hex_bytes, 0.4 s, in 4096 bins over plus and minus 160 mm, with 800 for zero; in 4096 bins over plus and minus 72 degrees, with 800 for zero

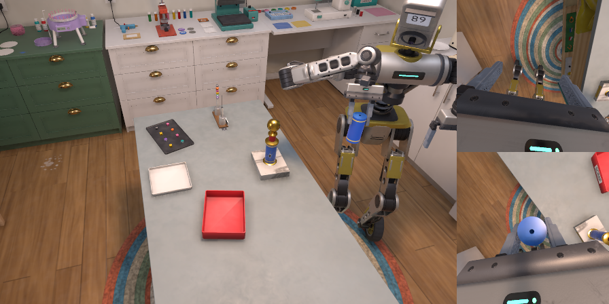R 433 637 932, -7 90 -43, -99 0 16, 44. L 709 683 864, 0 100 0, -99 0 11, 110. Base. Camera 1787, 0 64 77, 100 0 0

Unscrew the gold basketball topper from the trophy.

7FB8027FF800800800B058038068008008008000009CF7C3699
